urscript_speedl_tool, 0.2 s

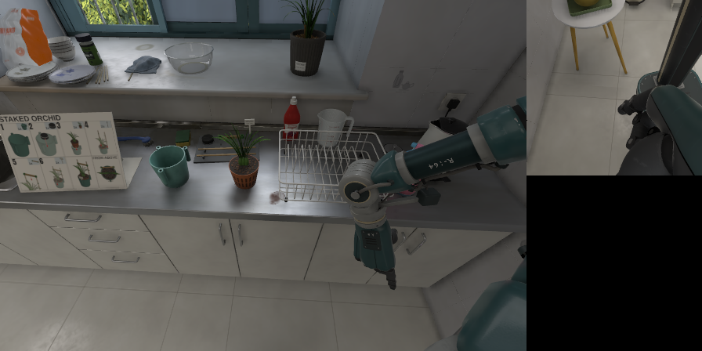R 292 505 223, 61 77 17, -22 38 -90, 72, tips 15 -12 123, 15 105 124, 6 43 75, -10 40 66, -21 39 60. Base. Head -15 46. Camera 714, 0 72 69, 100 0 0

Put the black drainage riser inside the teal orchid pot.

speedl(in_tool([-0.105, -0.004, -0.026, -0.41, -0.51, 0.96]), a=5)
rq_move(64)
set_thumb([0.000, 0.000, 0.000])
set_index([0.000, 0.000, 0.000])
set_middle([0.000, 0.000, 0.000])
set_ring([0.000, 0.000, 0.000])
set_little([0.000, 0.000, 0.000])
set_base([0.000, 0.000, 0.00])
set_head([0.00, 0.00])
